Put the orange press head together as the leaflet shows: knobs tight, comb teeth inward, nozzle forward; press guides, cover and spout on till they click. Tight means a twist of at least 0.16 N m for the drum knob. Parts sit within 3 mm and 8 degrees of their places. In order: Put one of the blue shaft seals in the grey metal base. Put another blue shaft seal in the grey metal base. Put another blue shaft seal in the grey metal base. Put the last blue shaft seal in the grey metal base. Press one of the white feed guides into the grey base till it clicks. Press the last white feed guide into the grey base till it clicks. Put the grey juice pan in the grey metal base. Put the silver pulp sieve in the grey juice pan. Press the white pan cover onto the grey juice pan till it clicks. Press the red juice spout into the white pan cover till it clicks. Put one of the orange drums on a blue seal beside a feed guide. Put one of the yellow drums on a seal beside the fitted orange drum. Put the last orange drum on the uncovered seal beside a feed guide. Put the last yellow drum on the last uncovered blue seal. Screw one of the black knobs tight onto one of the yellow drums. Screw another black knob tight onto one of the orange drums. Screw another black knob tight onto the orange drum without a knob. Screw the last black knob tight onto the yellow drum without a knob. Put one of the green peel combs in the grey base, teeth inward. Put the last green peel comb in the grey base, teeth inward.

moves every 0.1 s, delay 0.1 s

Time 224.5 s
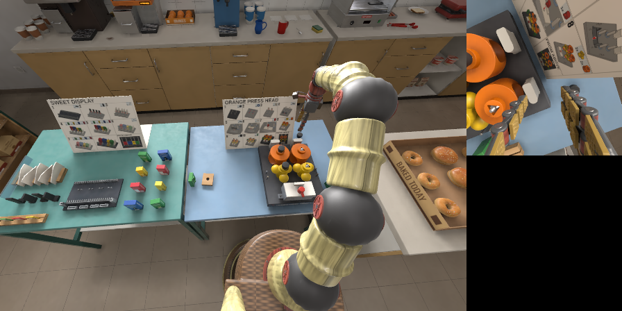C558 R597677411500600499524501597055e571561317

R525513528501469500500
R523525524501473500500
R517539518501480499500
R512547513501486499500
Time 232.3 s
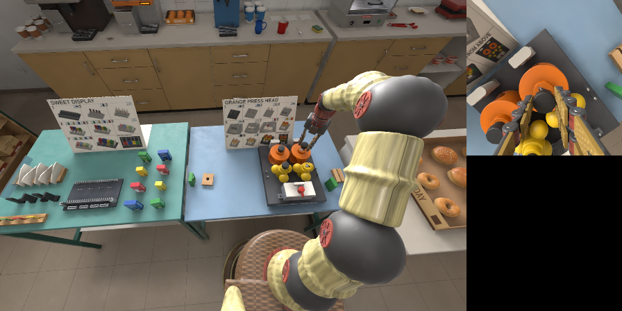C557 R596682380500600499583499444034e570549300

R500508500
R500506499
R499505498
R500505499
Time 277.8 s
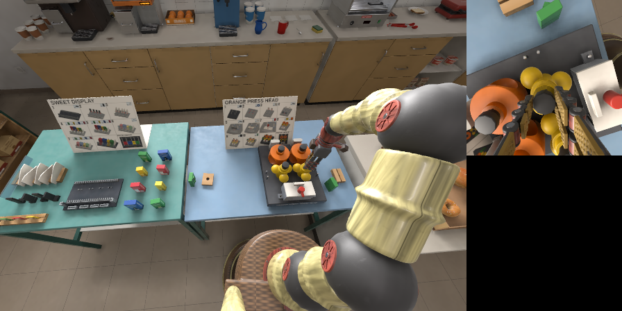C557 R597687355500600500463500407033e570542286

R500498497500560501500
R500498497500560501500
R500498497499560501500
R500498497499560501500
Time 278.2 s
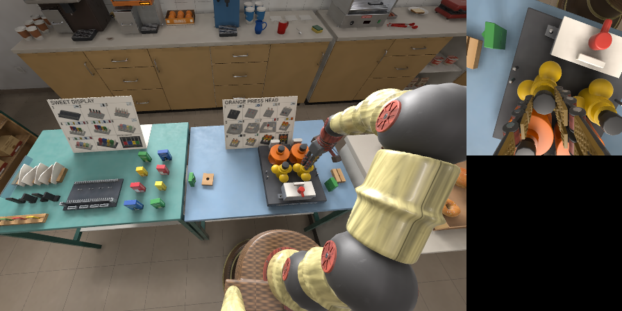C557 R597687355500600501405500469033e569542286

R500498497500560501500
R499498497500560502500
R499498497500560502500
R499498497501560502500
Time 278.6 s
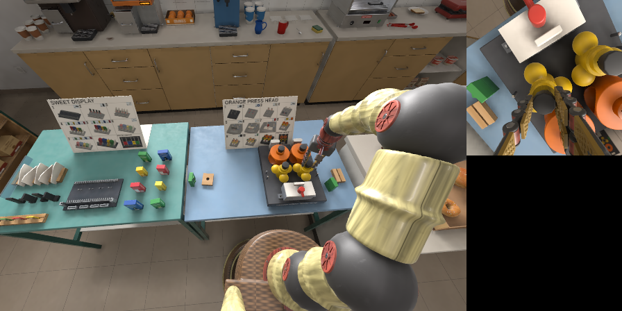C557 R597687355501600500415501553033e569542286

R499498497501560502500
R499498497501560502500
R499498497501560501500
R499498497501560501500
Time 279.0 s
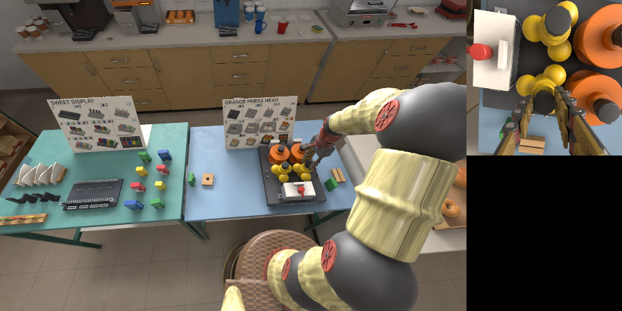C557 R597687355501600500486501599034e569542286

R499498498501560501500
R499498498501560500500
R499498498501560500500
R499498498501560500500
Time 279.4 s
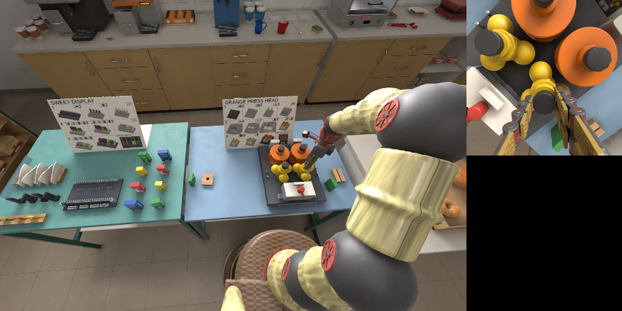C557 R597687355500600499567500575034e569543287

R499498498501560500500
R500498498500556500515
R500498498500536500511
R500498498500514500500
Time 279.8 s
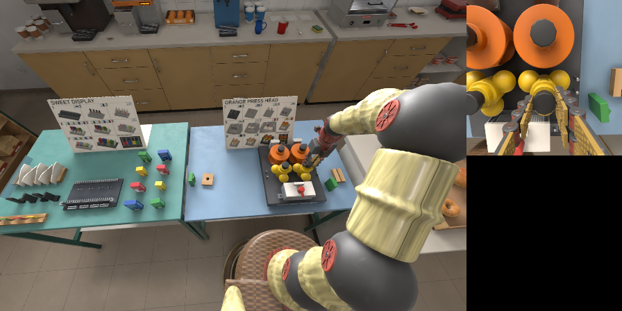C557 R597687355500600500600500499033e570543287

hold
hold
hold
R499499500500497500500
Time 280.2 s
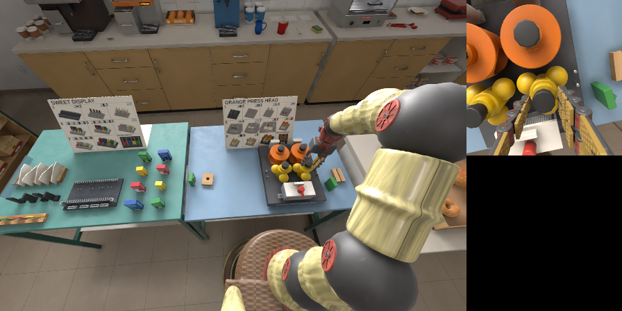C557 R597687355500600500599500487045e570543287

R499498499500476499500
R500498499500454499500
R500498499500443500500
R500499499500442500500
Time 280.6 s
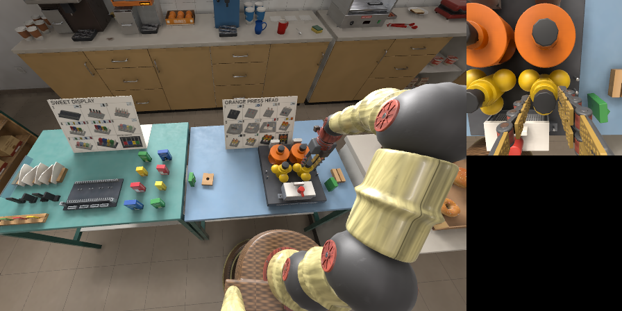C557 R597687355501600500598499521045e569542287

R500499499500441500500
R500498499500441499500
R500498499500441499500
R499498499500441500500
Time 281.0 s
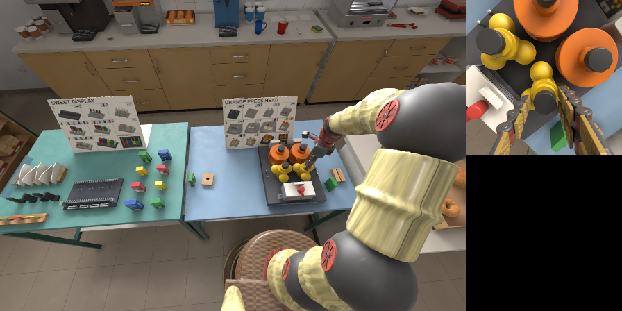C557 R597687355501600500547500588045e569542287

R500499499500441500500
R500498499500442500500
R500498498500442500500
R500498499500441499500
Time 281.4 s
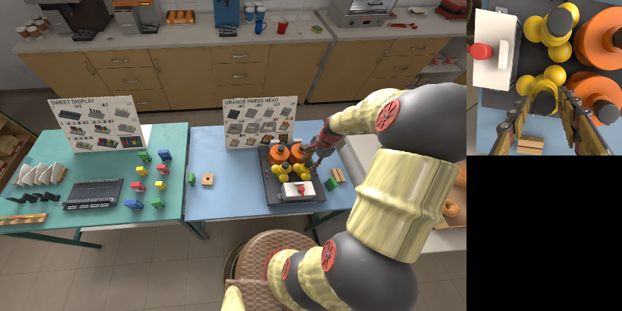C557 R597687355500600501464500593045e570542286

R500499499500441499500
R499499499500441499500
R500499499500441500500
R500498499500441500500
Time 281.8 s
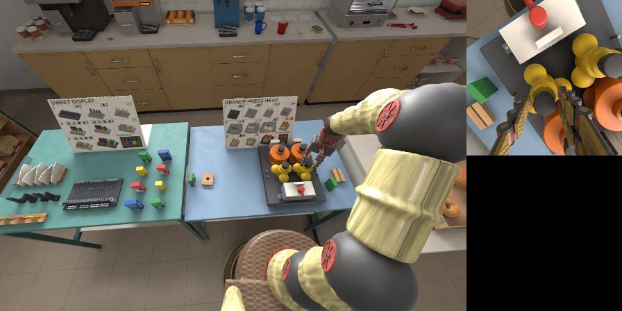C557 R597687355500600501405500532045e570542286

R500498499500441499500
R500498499500441499500
R500499499500442500500
R500499499500442500500
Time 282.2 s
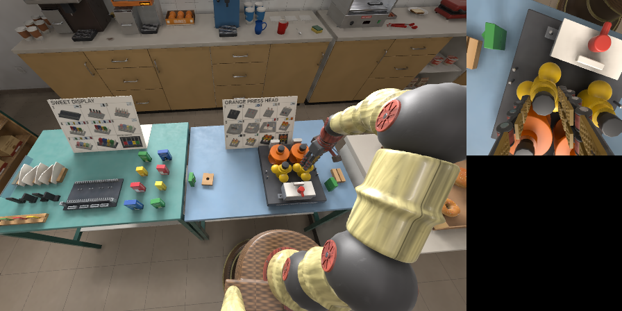C557 R597687355500600500415500448045e570542287

R500499499500441499500
R499498499500445499480
R499498499500464500500
R500498499500485500500
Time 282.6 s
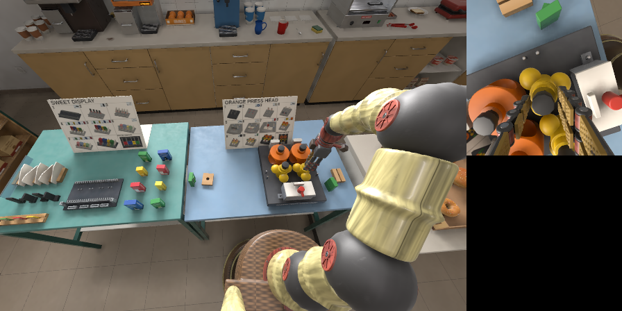C557 R597687355500600499482499402045e570543287

hold
hold
hold
hold
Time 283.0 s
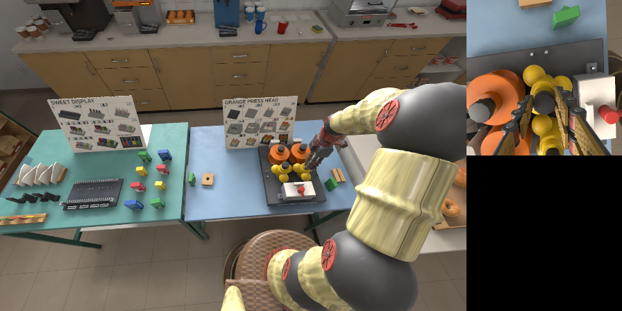C557 R597687355500600499496499400034e570543287

hold
R499499497500524500500
R499499497500549501500
R499499497500559501500
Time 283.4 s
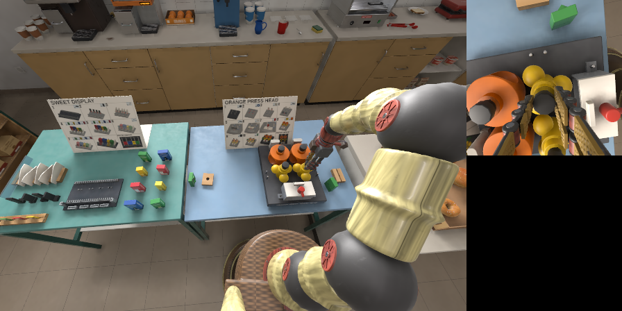C557 R597687355500600500483500401034e570543286

R499499498500560501500
R499499498500560500500
R499499498500560501500
R499499498500560501500
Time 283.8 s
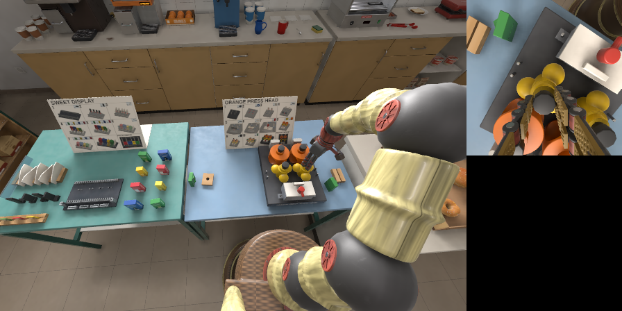C557 R597687355500600500414500449034e570542286

R500499498500560501500
R500498498500560501500
R500498498500560501500
R500498498501560501500
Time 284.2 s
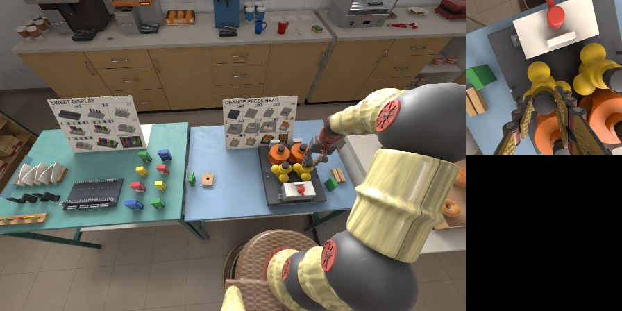C557 R597687355500600500406500533034e570542286

R500498498501560501500
R500498498501560501500
R500498498501560501500
R500498498501560501500
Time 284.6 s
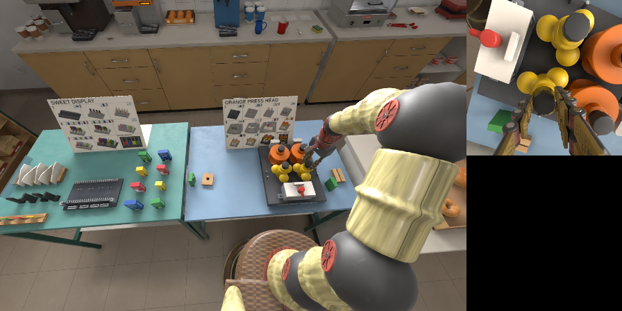C557 R597687355501600500464500593034e569542286

R500498498501560501500
R500498498501561501500
R500498498501561500500
R500498497501560500500
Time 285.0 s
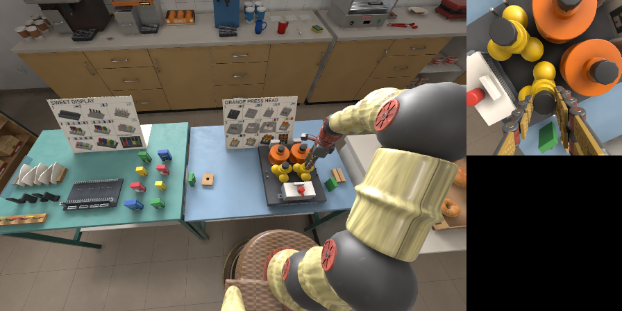C557 R597687355500600499549500587034e570543287

R500498497501560500500
R500498497500560500500
R500498497500556500500
R500498498500536500500
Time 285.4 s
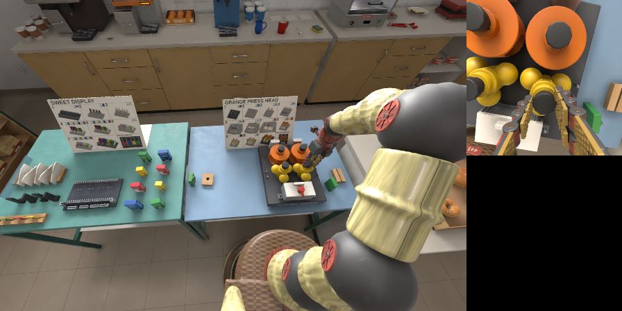C557 R597687355500600500598500519034e570542286

R500498498500516500500
hold
hold
R500498498499503500514
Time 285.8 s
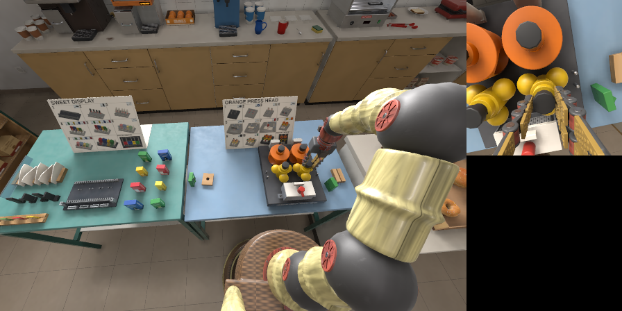C557 R597687355500600500599500489034e570542286

R500499498500503500511
R500499498500502500500
hold
hold
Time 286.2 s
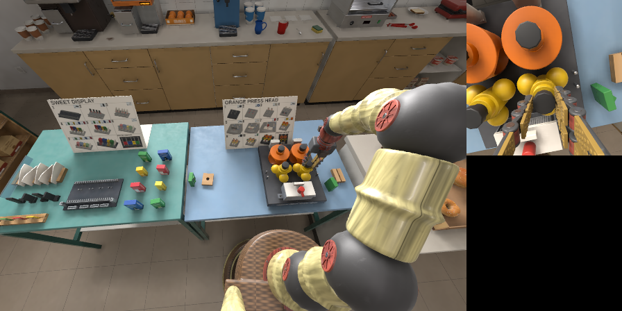C557 R597687355501600500599499488034e570542287

hold
hold
hold
hold
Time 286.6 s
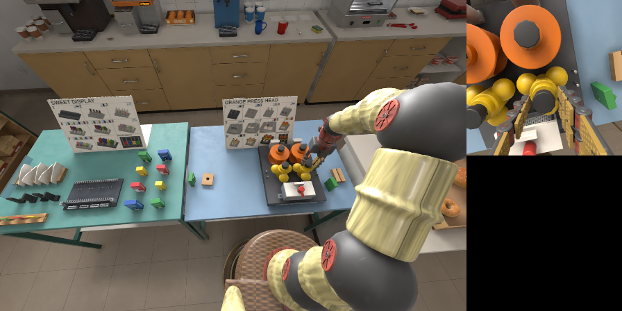C557 R597687355500600499599499487045e570543287

hold
R500485499500500500527
R502474498500497500500
R511471494500483500500
R521478489500468500500
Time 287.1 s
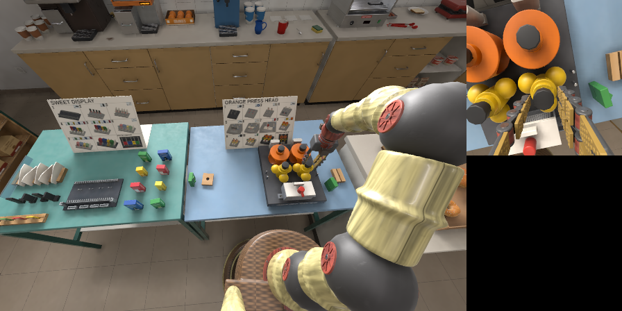C557 R597682355501600500599499488045e568540284

R529492488500457500500
R533506487500453500500
R533518487499452500500
R533522487500451499500
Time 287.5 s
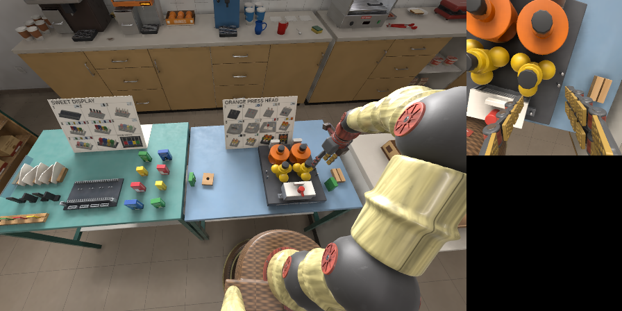C557 R608679351500600500590500544071e572539281

R532525486500451499500
R532526486500451499500
R532528486500451499500
R531527487500453499500
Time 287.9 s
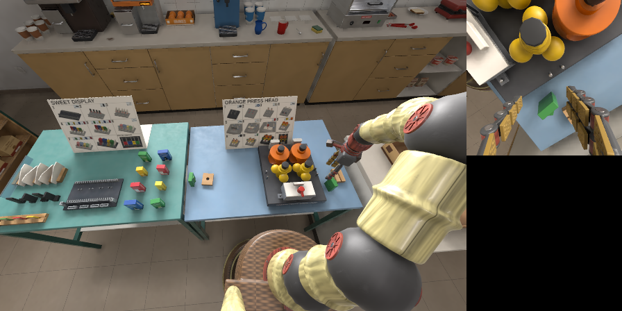C557 R622690345499600500538500592072e581545285

R525521488500462498500
R517514492501472498500
R507506495500485499500
R502501498500495499500
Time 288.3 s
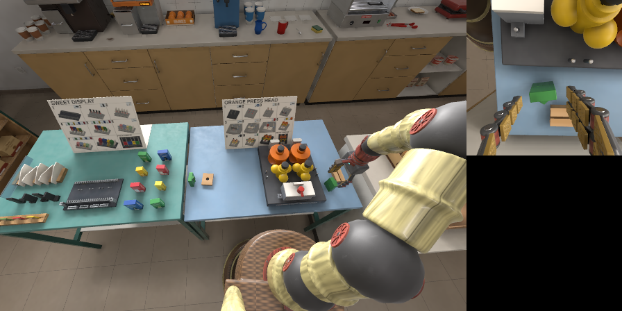C557 R632700341499600500482500598072e589550287

R499498499
hold
R499499499
R499505500
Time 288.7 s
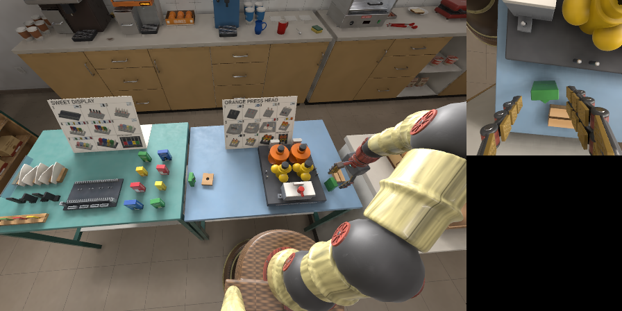C557 R633700340500600500478500598072e590551288

R499511500
R499516500500501500500
R499517500
R499514499
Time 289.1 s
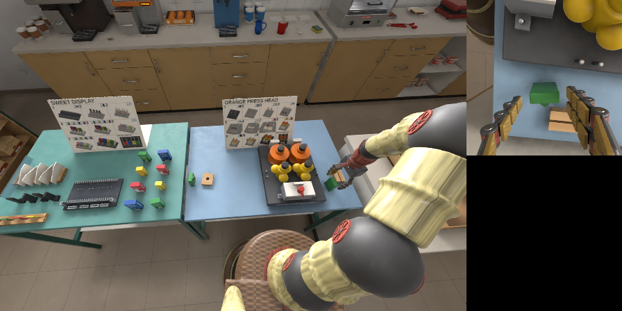C557 R633705341500600500479500598072e592554290

R499510498
R499504498
hold
hold
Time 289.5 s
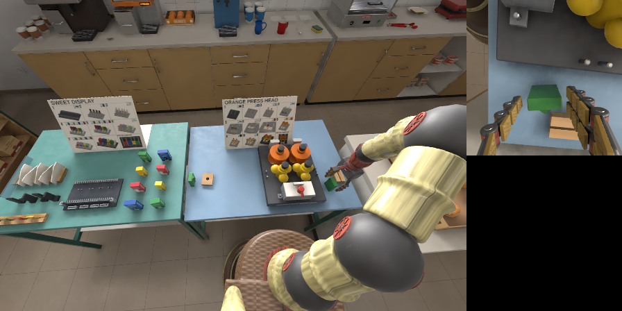C557 R633711340500600500479500598072e593556292

R499498499500500499470
hold
R499498500500500500500
hold
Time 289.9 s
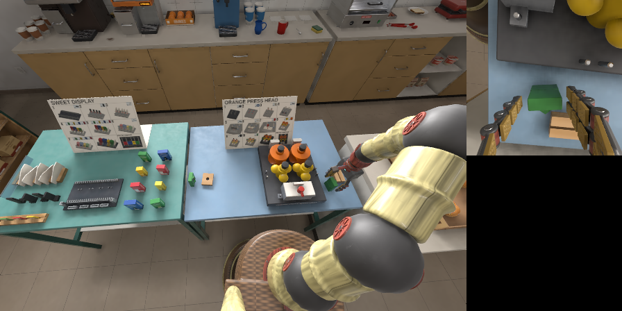C557 R633710340501600500479500598072e593556292

hold
hold
hold
hold
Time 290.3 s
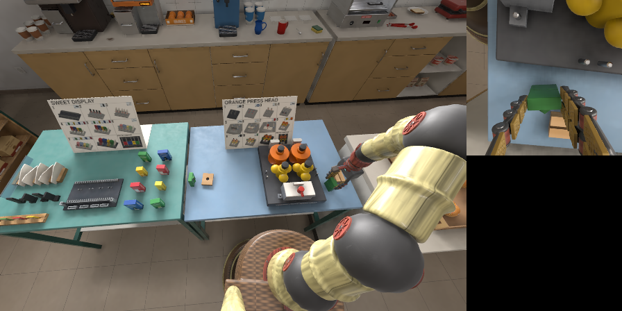C557 R633710341500600500479500598051e593556292

hold
hold
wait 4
R498498499
hold
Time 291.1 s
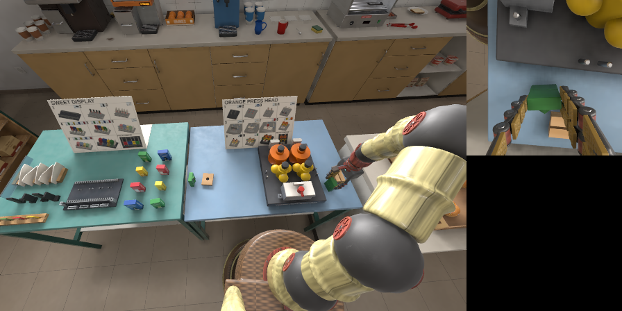C557 R633710341500600500479500598051e593556292

hold
hold
R499487499
R496474499
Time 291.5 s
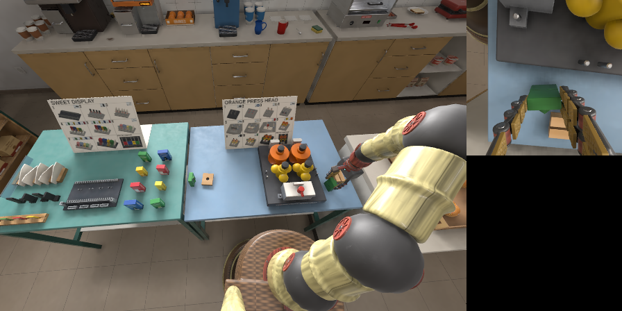C557 R633710341500600500479500598051e593556292

R487462499
R476457498500501500500
R468457497500502500500
R463460496499502501500
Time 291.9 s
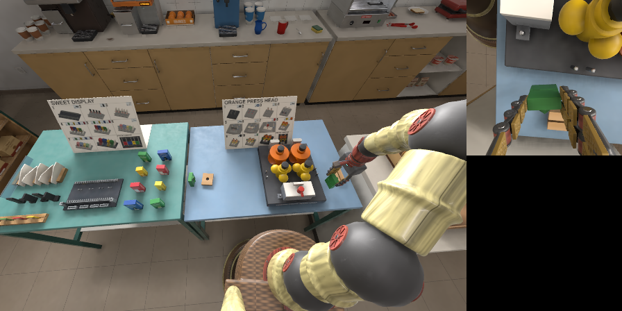C557 R628697340501600501479500598051e585548285

R461463494499502501500
R460464492500502501500
R457468490500502501500
R454473488500502501500
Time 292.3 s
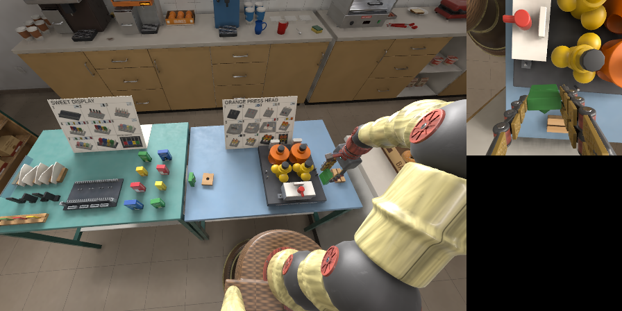C557 R613681338501600500482500598051e572538274

R452479486499503501500
R450483487499503502500
R448489490499503502500
R448495493500503501500
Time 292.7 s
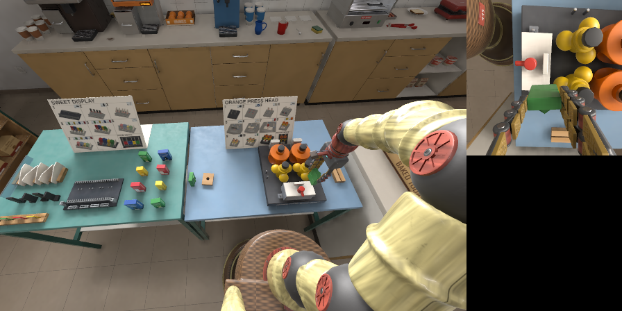C557 R593672334501600500486500599051e561532263

R447500499500502501500
R447502506500502502500
R450504515500503502500
R454506523500503502500
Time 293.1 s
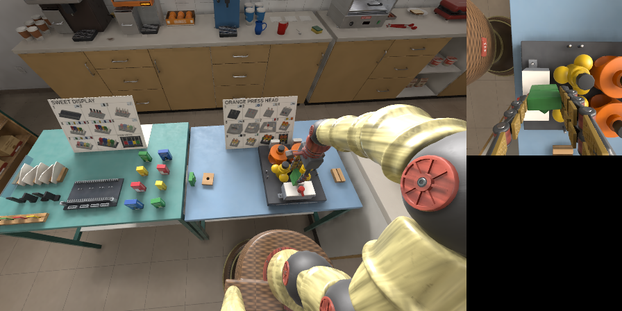C557 R571671334502600500490500599051e555531259

R459507531500503502500
R464510535
R473521531501502501500
R482531523
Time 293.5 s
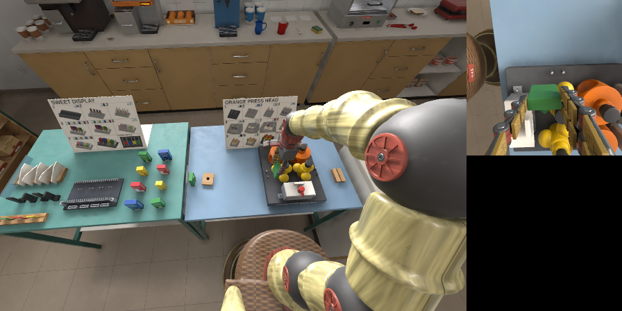C557 R554675346501600499494501600051e552533270

R491532512
R497526503
R501514499
R501504498
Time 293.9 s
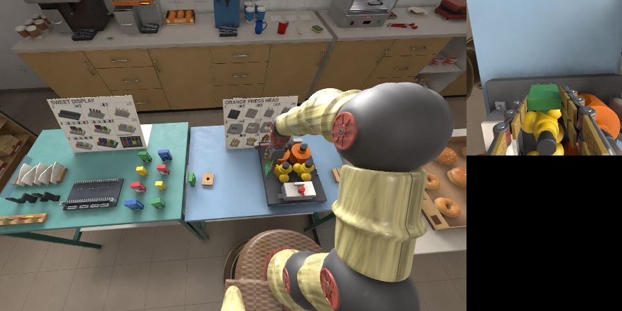C557 R549687352501600499495501600051e550539282

hold
hold
hold
hold
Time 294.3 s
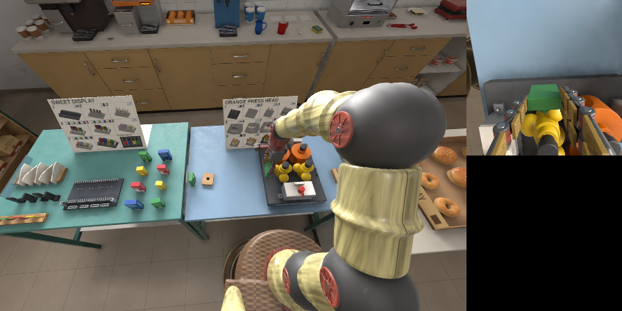C557 R548689352501600500495500600051e550540284

R502499499
R503499499
hold
hold
